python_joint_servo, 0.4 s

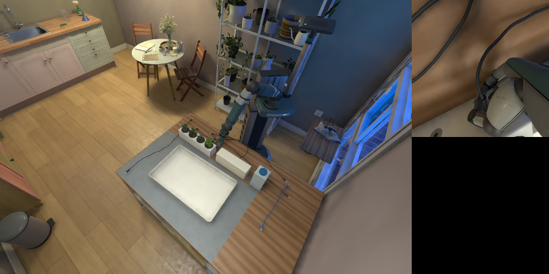R joints 63 52 103 -1 -131, 297 -534 854, -8 -83 -55, 44 46 -77, 1, tips 18 34 105, 19 57 107, 7 43 69. Torso joints 708. Base. Camera 1271 -690 2159, -63 6 -77, 8 100 2
arm.servo_j([1.092, 0.915, 1.801, -0.026, -2.286])
arm.gripper.move(0.001)
arm.move_thumb(0.018, 0.034, 0.105)
arm.move_index(0.019, 0.057, 0.107)
arm.move_middle(0.007, 0.043, 0.069)
torso.move(0.708)
base.move(0.000, 0.000, 0.000)

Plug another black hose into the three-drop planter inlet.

arm.servo_j([1.086, 0.924, 1.771, -0.003, -2.280])
arm.gripper.move(0.000)
arm.move_thumb(0.020, 0.050, 0.097)
arm.move_index(0.022, 0.041, 0.098)
arm.move_middle(0.007, 0.043, 0.066)
base.move(0.000, 0.000, -0.001)
